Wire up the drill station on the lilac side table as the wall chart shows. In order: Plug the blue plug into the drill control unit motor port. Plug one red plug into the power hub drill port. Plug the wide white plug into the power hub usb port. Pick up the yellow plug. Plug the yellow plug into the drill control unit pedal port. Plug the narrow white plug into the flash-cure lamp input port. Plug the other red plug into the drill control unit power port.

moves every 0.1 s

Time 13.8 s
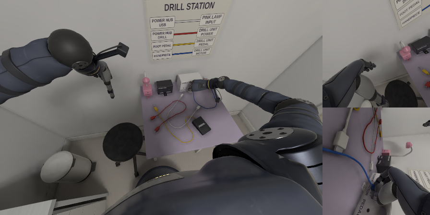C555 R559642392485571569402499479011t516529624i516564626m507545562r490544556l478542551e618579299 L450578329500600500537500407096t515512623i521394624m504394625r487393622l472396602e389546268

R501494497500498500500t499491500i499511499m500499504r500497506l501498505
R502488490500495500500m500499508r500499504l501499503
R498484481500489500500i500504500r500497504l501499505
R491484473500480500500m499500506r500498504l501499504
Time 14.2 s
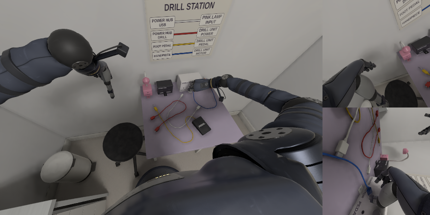C555 R558637386477570567405499468022t515521624i515573625m507544570r490540562l479540556e621575297 L450578329500600500537500407096t515512623i521394624m504394625r487393622l472396602e389546268

R484488470500474500500m499500505
R479494471500472500500l500499502
R475498471500471500500m500500502r500501502
R473500470499470500500l500500501
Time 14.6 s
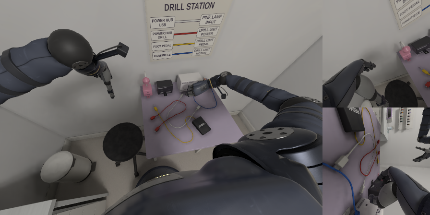C555 R548635373452570552426500432023t515521624i515573626m506544574r490540565l478539559e620576298 L450578329500600500537500407096t515512623i521394624m504394625r487393622l472396602e389546268

R471500469499470500500
R470500468500471500500
R468500466500471500500
R466500465499471500500
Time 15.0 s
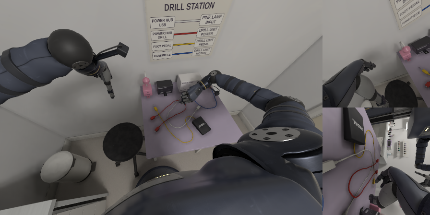C555 R535635358434570527461500408023t515521624i515573626m506544574r490540566l479539559e614581303 L450578329500600500537500407096t515512623i521394624m504394625r487393622l472396602e389546269

R466500464499470500500
R466500464500470500500
R466500464500471500500
R466500465500471500500
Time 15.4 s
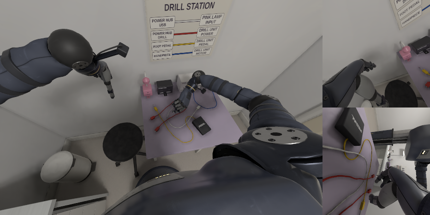C555 R520635341429570497504500400023t515521624i515573626m506544574r490540566l479539559e604587310 L450578329500600500537500407096t515512623i521394624m504394625r487393622l472396602e389546268

R467501467500471500500
R469502470500471499500
R471503472500471499500
R472503474499472500500e459505519
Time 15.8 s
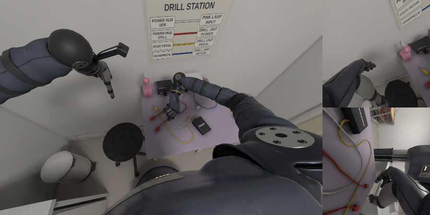C555 R508636327437571468546500411023t515521624i515573626m506544574r490540566l479539559e589592317 L450578329500600500537500407096t515512623i521394624m504394625r487393622l472396602e389546268

R473504475499472500500e459496521
R474504476500473500500e459490522
R479506480501476500500e463490518
R487510488500482500500e471492512
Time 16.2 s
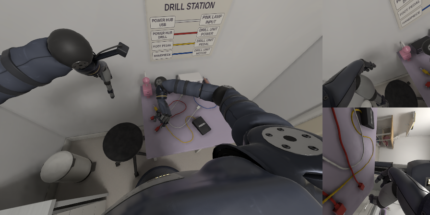C555 R499638317453571447575500434023t515521624i515573626m506544574r490540566l479539559e572589326 L450578329500600500537500407096t515512623i521394624m504394625r487393622l472396602e390546269

R494510494500490500500e482494507
R499505498500496500500
hold
hold
